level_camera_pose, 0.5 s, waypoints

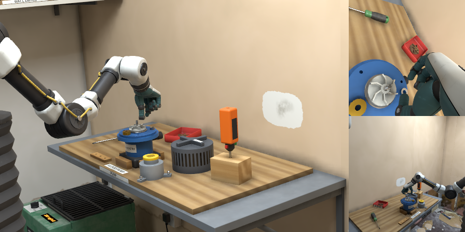R -131 469 1950, 3 100 -1, 25 0 97, 16, tips 17 25 106, 17 68 108, 7 43 73, -10 41 64, -22 39 57. Base. Camera 640, -2 23 97, 100 7 0
R467617738503600499525500597016t500500500i500500500m500500500r500500500l500500500 B500500500

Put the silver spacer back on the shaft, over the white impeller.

R473617738499600500522500598015m500500501r500500501l501500503
